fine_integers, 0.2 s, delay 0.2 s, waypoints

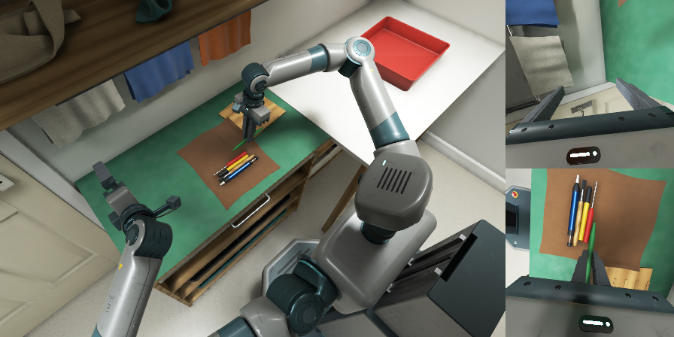R 576 -58 70, 0 14 -99, 100 3 0, 12. L 580 400 251, 91 0 -42, -42 0 -91, 128. Base. Camera 84 365 903, 39 -35 -85, -67 -74 0
57576,-5795,6968,-21196,-21844,-1489,1218,58003,39999,25084,-15257,15199,-9716,12800,0,0,0

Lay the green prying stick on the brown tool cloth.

54623,2232,6489,-20645,-22214,-1541,957,58006,39918,25097,-15137,15271,-9728,12800,48,50,1
